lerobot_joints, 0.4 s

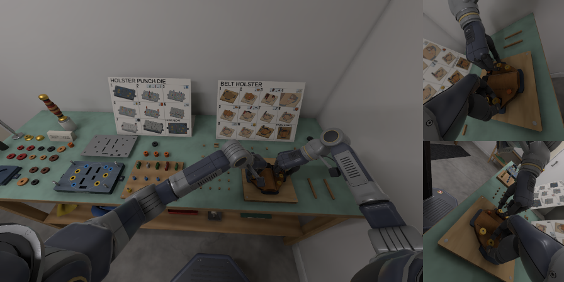R joints 59 53 -69 72 85 -93 -84, 465 -274 47, -1 0 -100, -2 100 0, 5, tips 15 32 123, 16 61 124, 6 43 73, -10 40 64, -21 39 58. L joints -6 42 -54 79 32 -67 3, 455 -155 51, 0 0 -100, -53 85 0, 4, tips 15 -34 124, 15 -62 124, 7 -43 70, -10 -40 62, -21 -40 56. Torso joints 601. Base. Head 3 48. Camera 113 2 640, 67 4 -74, 5 -100 0
{"right_j1.pos": 59.0, "right_j2.pos": 53.0, "right_j3.pos": -68.7, "right_j4.pos": 72.3, "right_j5.pos": 85.1, "right_j6.pos": -92.7, "right_j7.pos": -84.3, "right_grip.pos": 5, "right_thumb_x.pos": 14.6, "right_thumb_y.pos": 32.0, "right_thumb_z.pos": 123.4, "right_index_x.pos": 15.8, "right_index_y.pos": 60.6, "right_index_z.pos": 124.2, "right_middle_x.pos": 6.3, "right_middle_y.pos": 43.4, "right_middle_z.pos": 72.7, "right_ring_x.pos": -10.0, "right_ring_y.pos": 40.1, "right_ring_z.pos": 64.3, "right_little_x.pos": -21.5, "right_little_y.pos": 39.0, "right_little_z.pos": 58.1, "left_j1.pos": -6.2, "left_j2.pos": 42.2, "left_j3.pos": -53.8, "left_j4.pos": 78.5, "left_j5.pos": 31.9, "left_j6.pos": -67.0, "left_j7.pos": 3.2, "left_grip.pos": 4, "left_thumb_x.pos": 15.1, "left_thumb_y.pos": -34.3, "left_thumb_z.pos": 123.7, "left_index_x.pos": 15.4, "left_index_y.pos": -62.1, "left_index_z.pos": 124.3, "left_middle_x.pos": 6.7, "left_middle_y.pos": -43.5, "left_middle_z.pos": 69.7, "left_ring_x.pos": -9.9, "left_ring_y.pos": -40.1, "left_ring_z.pos": 61.5, "left_little_x.pos": -20.9, "left_little_y.pos": -39.5, "left_little_z.pos": 55.8, "t1.pos": 600.8, "forward.pos": 0.0, "left.pos": 0.0, "turn_left.pos": 0.0, "pan.pos": 3.0, "tilt.pos": 48.0}

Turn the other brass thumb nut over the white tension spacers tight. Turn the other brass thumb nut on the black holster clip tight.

{"right_j1.pos": 75.7, "right_j2.pos": 38.6, "right_j3.pos": -72.5, "right_j4.pos": 95.4, "right_j5.pos": 60.8, "right_j6.pos": -75.8, "right_j7.pos": -38.5, "right_grip.pos": 0, "right_thumb_x.pos": 16.4, "right_thumb_y.pos": 43.5, "right_thumb_z.pos": 120.4, "right_index_x.pos": 16.7, "right_index_y.pos": 51.6, "right_index_z.pos": 121.5, "right_middle_x.pos": 6.3, "right_middle_y.pos": 43.7, "right_middle_z.pos": 68.1, "right_ring_x.pos": -9.9, "right_ring_y.pos": 40.2, "right_ring_z.pos": 60.0, "right_little_x.pos": -20.9, "right_little_y.pos": 40.3, "right_little_z.pos": 54.2, "left_j1.pos": -9.5, "left_j2.pos": 54.7, "left_j3.pos": -51.7, "left_j4.pos": 55.2, "left_j5.pos": 71.4, "left_j6.pos": -74.8, "left_j7.pos": -59.4, "left_grip.pos": 0, "left_thumb_x.pos": 16.0, "left_thumb_y.pos": -45.0, "left_thumb_z.pos": 120.7, "left_index_x.pos": 17.4, "left_index_y.pos": -52.4, "left_index_z.pos": 121.5, "left_middle_x.pos": 6.7, "left_middle_y.pos": -43.6, "left_middle_z.pos": 64.6, "left_ring_x.pos": -9.8, "left_ring_y.pos": -41.2, "left_ring_z.pos": 57.6, "left_little_x.pos": -20.9, "left_little_y.pos": -40.1, "left_little_z.pos": 53.1, "t1.pos": 600.4, "forward.pos": 0.0, "left.pos": 0.0, "turn_left.pos": 0.0, "pan.pos": 3.1, "tilt.pos": 48.0}
